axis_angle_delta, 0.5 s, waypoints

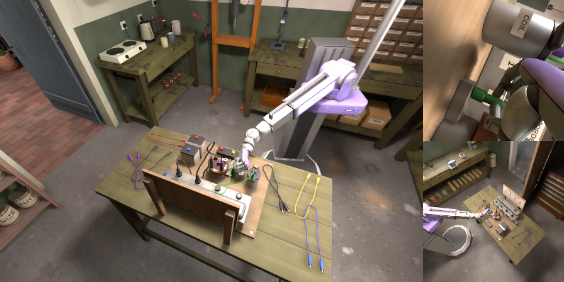R 565 -568 911, 43 -82 -37, 88 47 -1, 0, tips 15 37 104, 20 57 102, 7 32 70, -8 29 64, -18 31 57. Base. Camera 1165 -588 1762, -69 -9 -72, -11 99 -2

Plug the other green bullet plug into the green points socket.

position: 0.0 -0.1 0.3; rotation: -0.59 0.81 -0.03 0.3; gripper: 0.1; thumb: 0.0 -0.2 0.0; index: 0.0 0.1 0.0; middle: 0.0 0.0 0.0; ring: 0.0 0.0 0.0; little: 0.1 0.0 0.0
base: 0.0 0.0 0.0
